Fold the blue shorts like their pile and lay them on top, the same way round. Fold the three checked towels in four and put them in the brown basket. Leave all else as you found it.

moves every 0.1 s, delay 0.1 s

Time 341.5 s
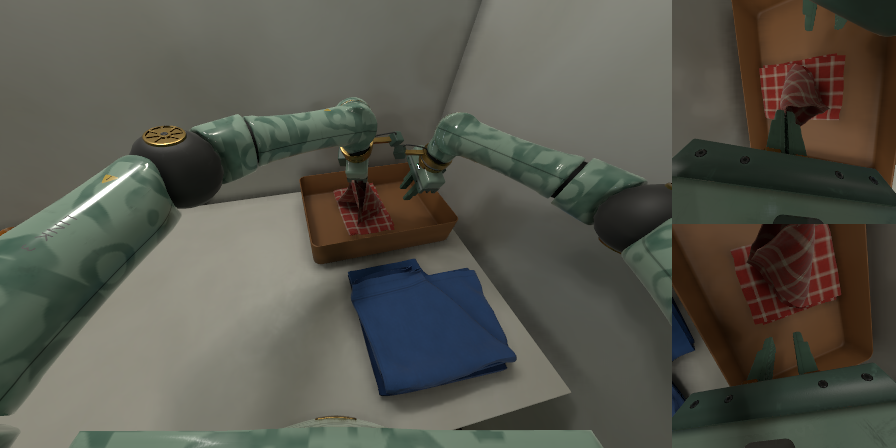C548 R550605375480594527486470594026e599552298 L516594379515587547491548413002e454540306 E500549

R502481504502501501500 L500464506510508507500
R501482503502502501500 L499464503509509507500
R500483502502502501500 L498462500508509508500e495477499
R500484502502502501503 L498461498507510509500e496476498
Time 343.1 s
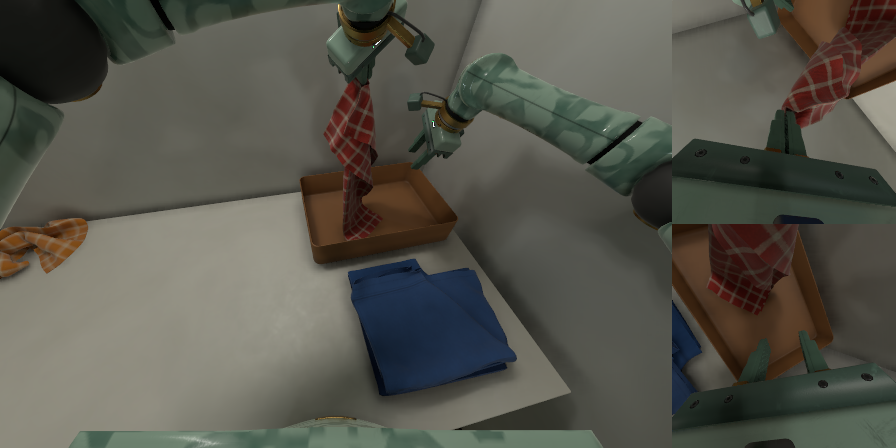C548 R550581379476590536498463593041e601541298 L512535376509568573427554458002e445506300 E500549

hold
hold
hold
hold
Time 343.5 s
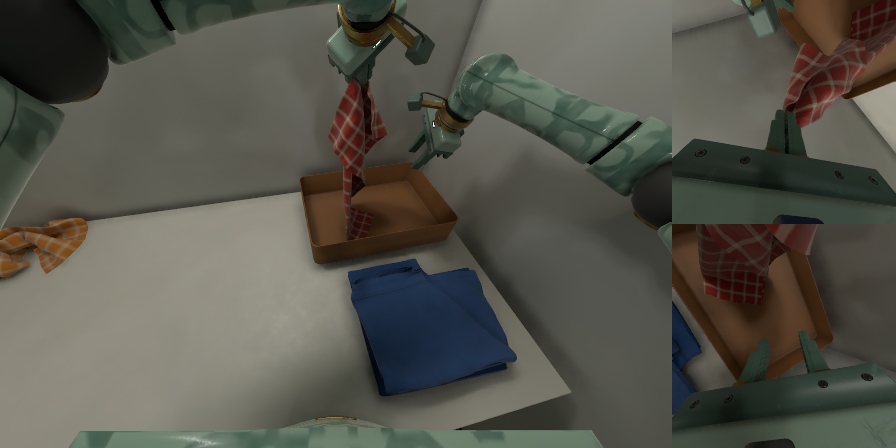C548 R550581379476590536498463593041e601541298 L512535376509568573427555458002e445507300 E500549

hold
R497491500496503505500 L498478495502504504500
R493482501492505511500 L496458491505507509500
R490476501490506513500 L494448487506508511500
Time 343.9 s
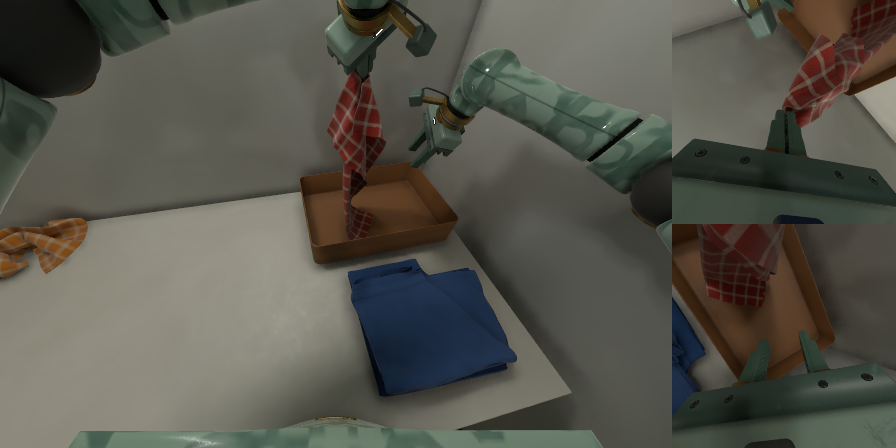C548 R549579379472590533503467594041e600541298 L512529374509567574424552462002e445505299 E500549

R489476500490506513503 L494448486506508511500
R487476500491506513500 L493450487506508510500
R486476500491506513500 L492454487506508510500
R485477499491506512500 L492461487505507510500e496483488
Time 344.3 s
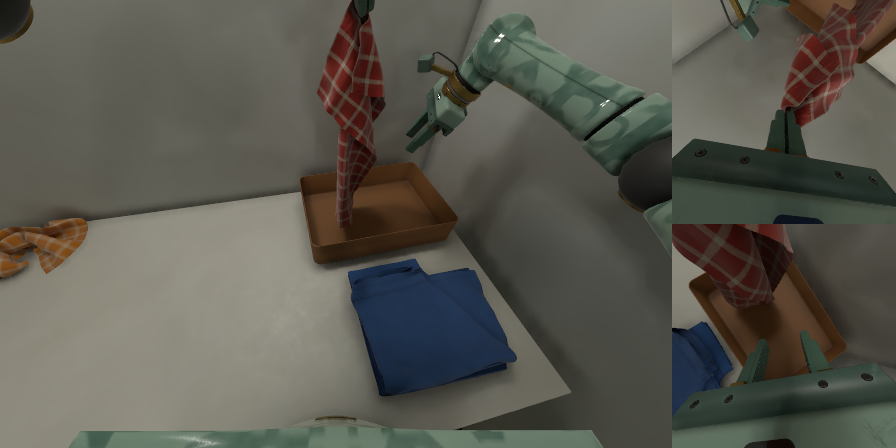C548 R544569379457587523516482597044e595537301 L509508369508562578413542476002e444496294 E500549

R485477498492506512500 L490468488505507510500e494484489
R485478497493506511500 L489477489505506509500
R485480496495506510503 L488485490504505507500
R485480495498507508500 L487490490502503505500
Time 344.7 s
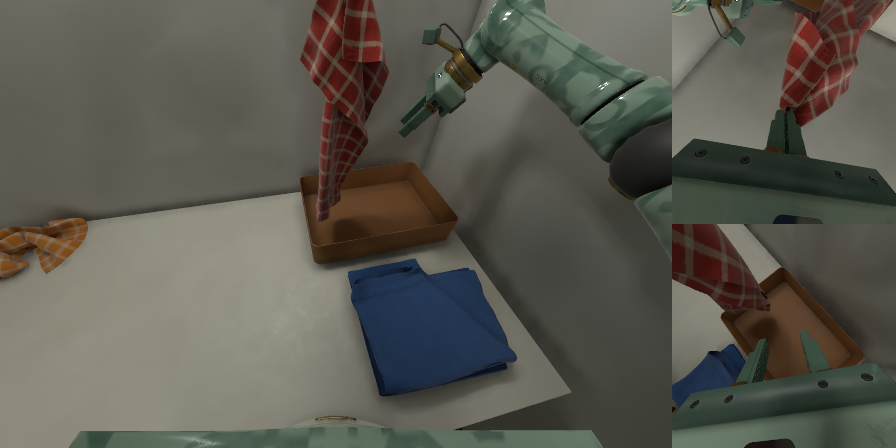C548 R538559379445581517526497596046e591534303 L505495364507558581406530487002e441490290 E500549

R485481493501507505500 L485493489501501503500
R483482490503507504500 L484494489500500502500
R481483488502507504500 L482495489500500502500
R479483487502507505500 L481496489
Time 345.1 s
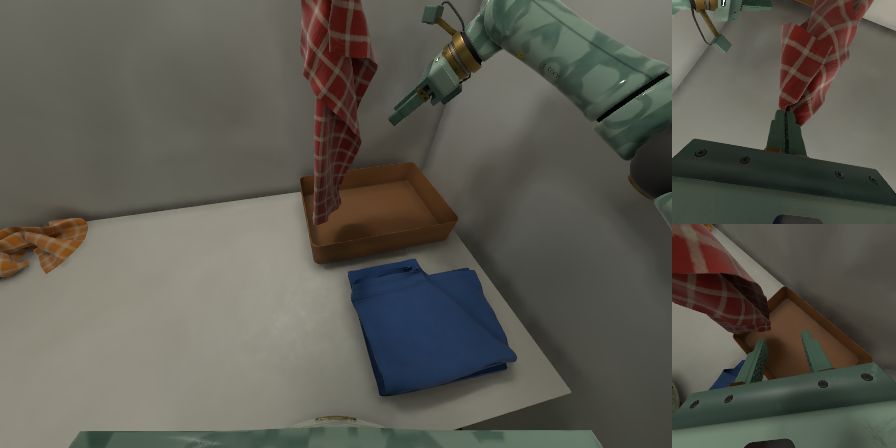C548 R531552375441577525537499593047e595532301 L499492360506557582404526489002e435488288 E500549

R479484487502507505500 L480496489500500501500
R478485485502506504500e507491495 L480496490500500502500
R478485484502506504503e506491496 L480497490500500502500
R478485483502505503500 L479497489500500502500
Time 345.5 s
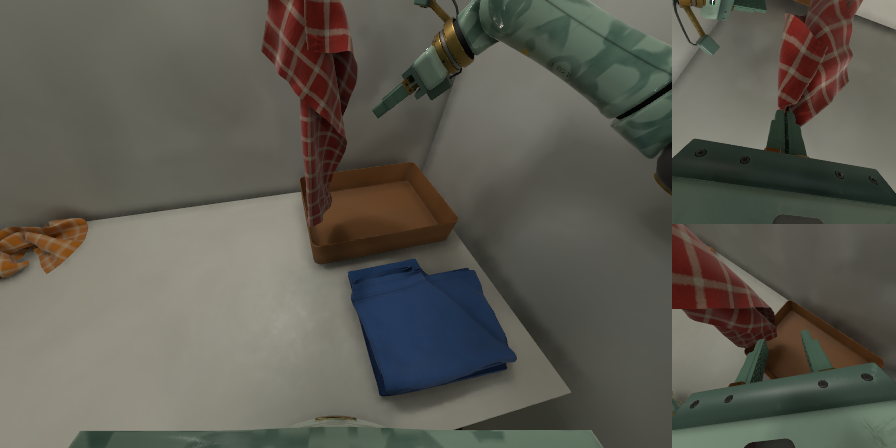C548 R522545370439572533546499589047e598531299 L490491356505557582404524489002e426487286 E500549

R477487483502505503500 L479498490500500502500
R477486483502505504500 L479497490
R478487481502505504500 L479498490500500501500
R478488481501505503500 L479498490500500502500
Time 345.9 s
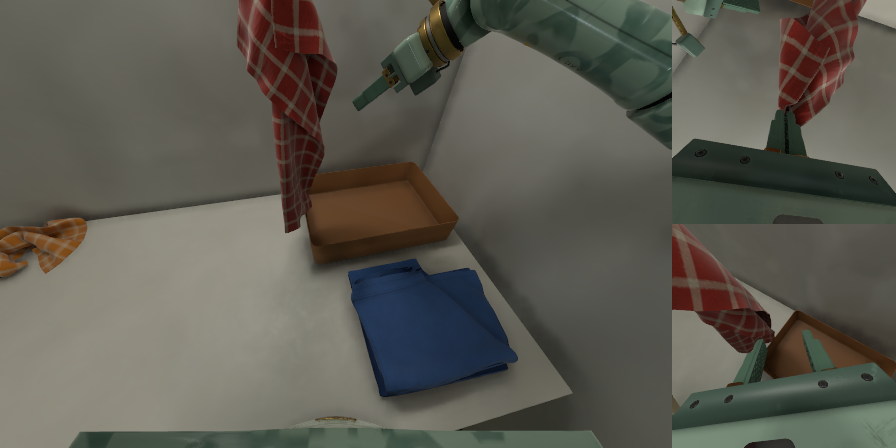C548 R512539362438568540553499585050e600526298 L481490351504556582403522489002e418487282 E500549

R478488481501505503500 L479498491
R478489482502505503500 L479498491500500501500
R477489481502504503500 L479499491500500501500e482500490
R477489480501504503500 L479499491500500502500
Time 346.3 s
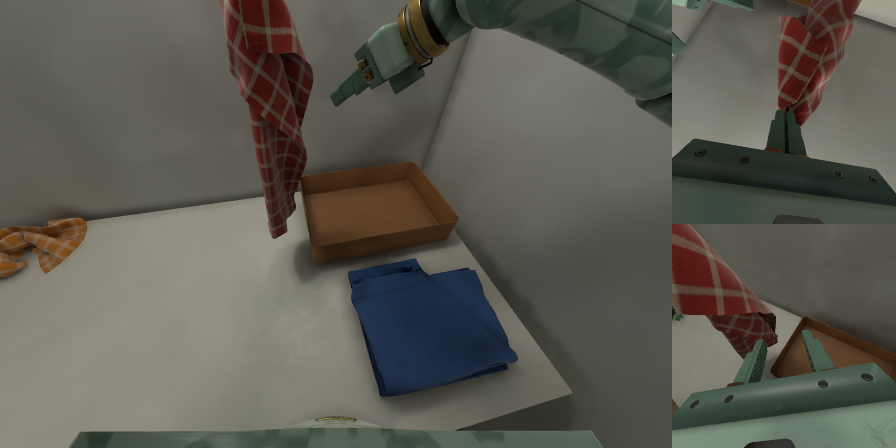C548 R503534354439564546560499580050e598522298 L473489347503556583403520490002e410487279 E500549

R479490482501504502500 L480499492
R487494488 L487499495
R496497496500501501500
hold
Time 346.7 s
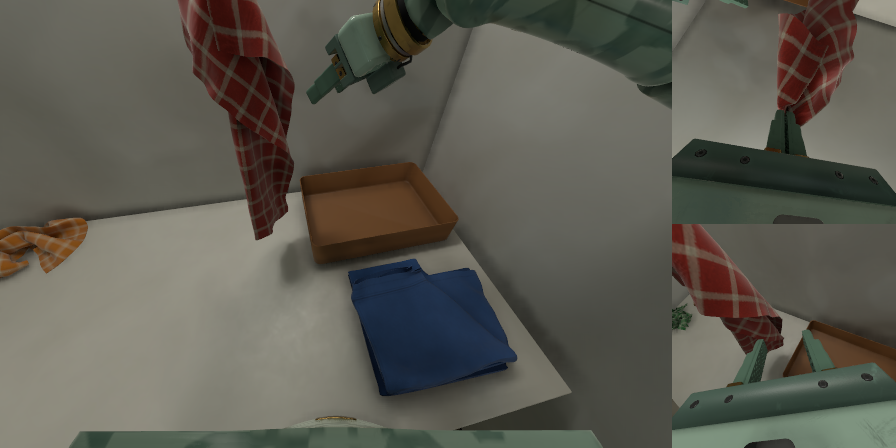C548 R496531348439562550563500577050e595518299 L466490345503556583402519490002e404488276 E500549

hold
hold
hold
R499500499 L499500498
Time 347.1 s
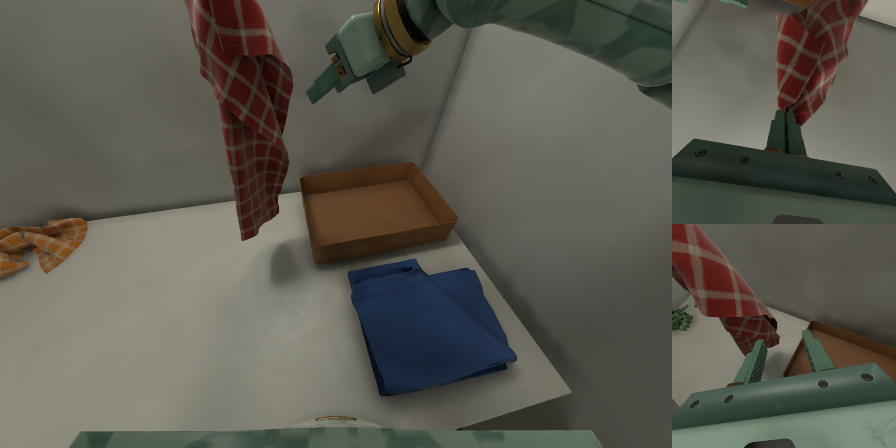C548 R496531349439561550563500577050e595518298 L466489345502557582402519490002e403488276 E500549

hold
hold
hold
hold
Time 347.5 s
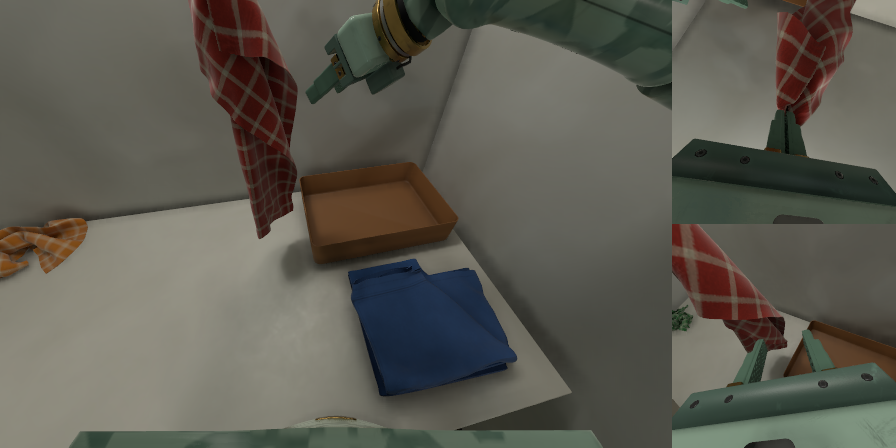C548 R496531348439561550563500577050e595518298 L466490344502557582402519490002e403488275 E500549

hold
R500499499
hold
hold
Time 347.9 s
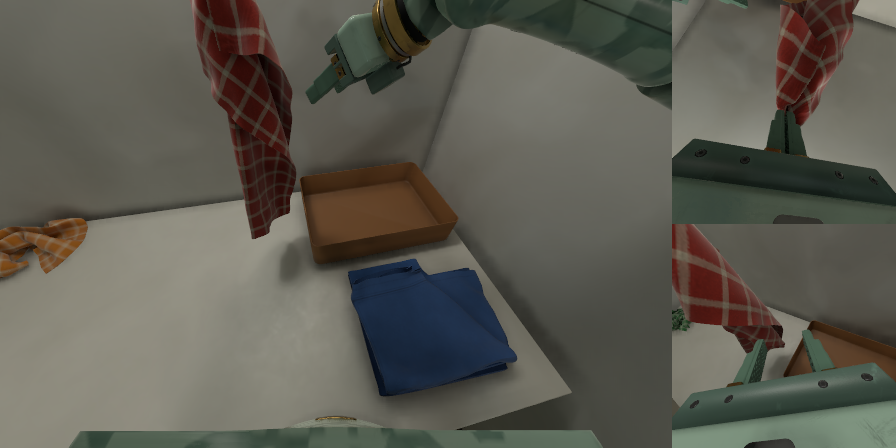C548 R496531348439561550563500577050e595518298 L466490344502557582402519490002e403488275 E500549

hold
hold
hold
hold
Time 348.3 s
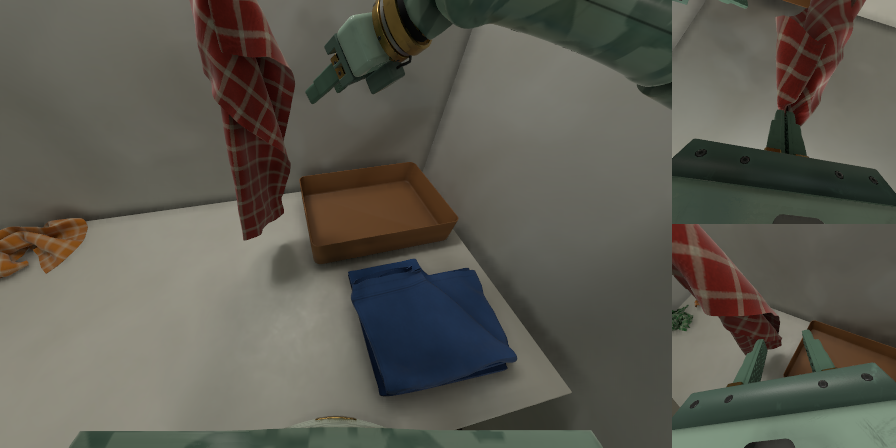C548 R496531348439561550563500577050e595518298 L466490344502557582402519490002e403488275 E500549

hold
hold
hold
hold
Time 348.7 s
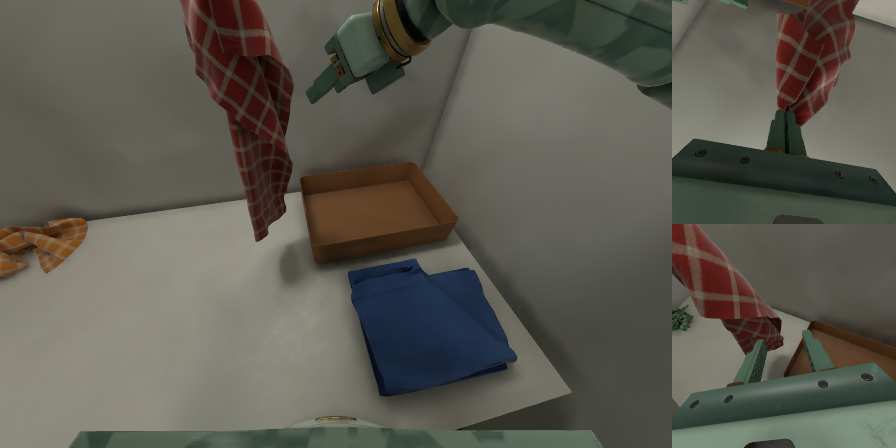C548 R496531348439561550563500577050e595518298 L466490344502557582402519490002e403488275 E500549

hold
hold
hold
hold
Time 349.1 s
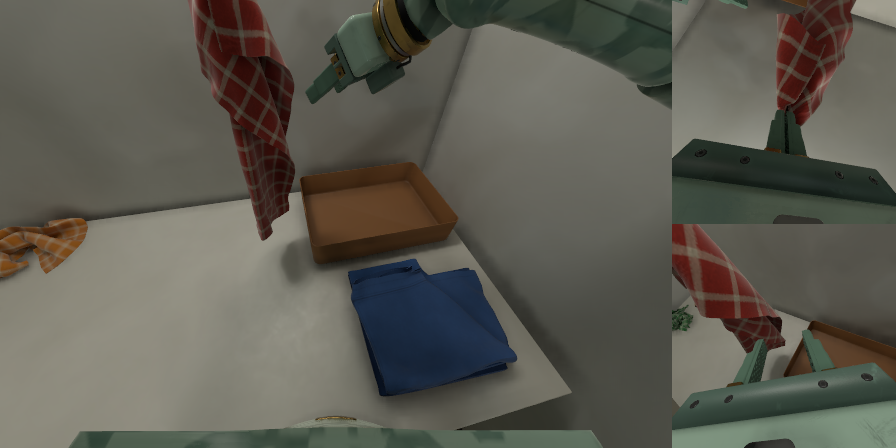C548 R496531348439561550563500577050e595518298 L466490344502557582402519490002e403488275 E500549

hold
hold
hold
hold
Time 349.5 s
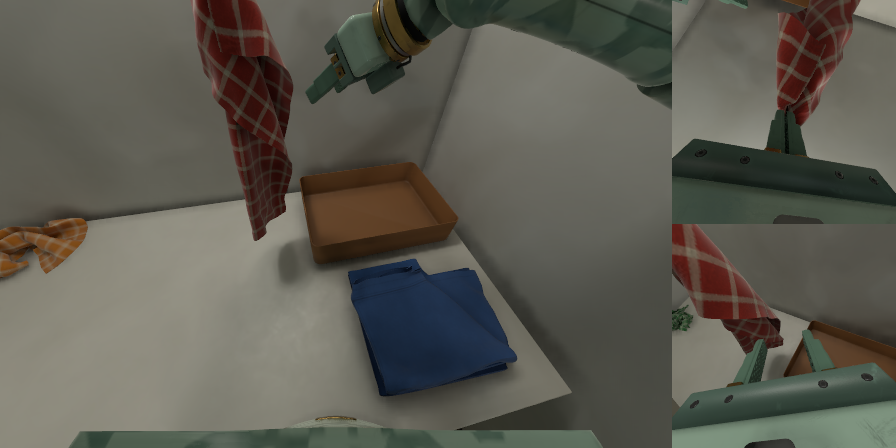C548 R496531348439561550563500577050e595518298 L466490344502557582402519490002e403488275 E500549

hold
hold
hold
hold
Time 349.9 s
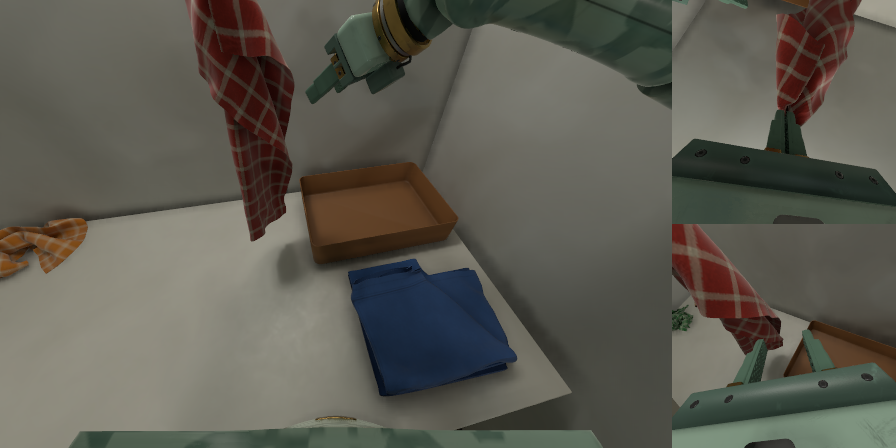C548 R496531348439561550563500577050e595518298 L466490344502557582402519490002e403488275 E500549

hold
hold
hold
hold
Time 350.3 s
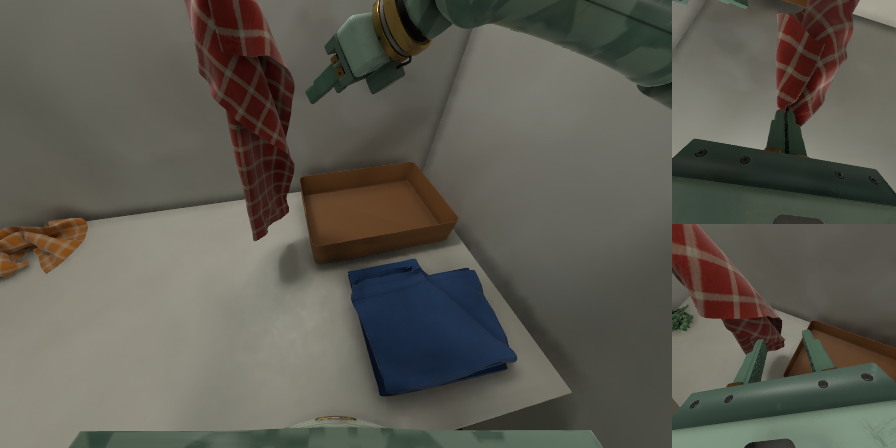C548 R496531348439561550563500577050e595518298 L466490344502557582402519490002e403488275 E500549

hold
hold
hold
hold
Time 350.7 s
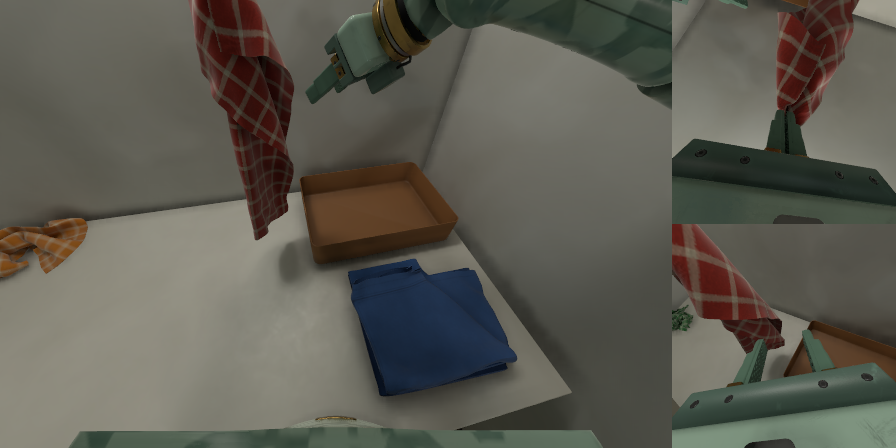C548 R496531348439561550563500577050e595518298 L466490344502557582402519490002e403488275 E500549

hold
hold
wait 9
B499501501
B496505503
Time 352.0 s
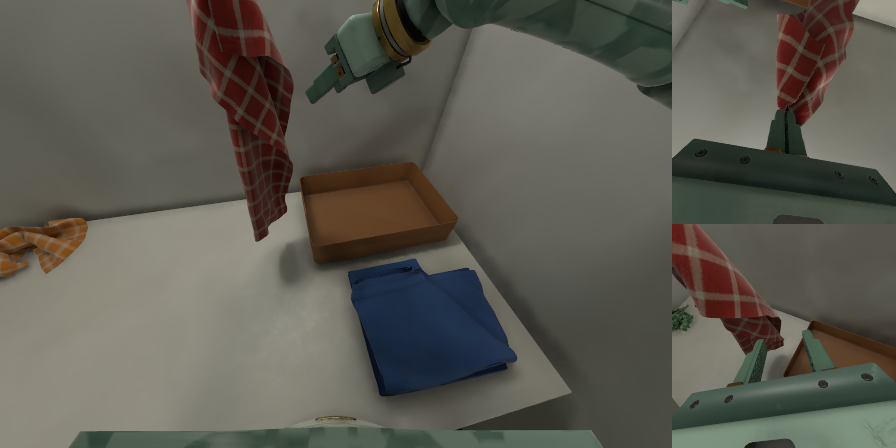C548 R496531348439561550563500577050e595518298 L466490344502557582402519490002e403488275 E500549

B491511506
B487518509
B483523512
B479528515
